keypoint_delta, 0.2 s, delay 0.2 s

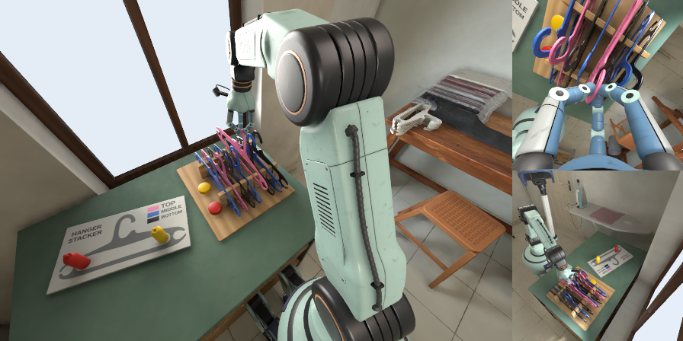R -56 406 548, -8 100 -2, 80 7 59, 1, tips 0 -11 146, 5 4 145, -7 4 145. Base. Camera 668, 0 75 66, 100 0 0

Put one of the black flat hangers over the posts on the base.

R492545496508501507501500502t500511494i487491491m512493492 B500500500
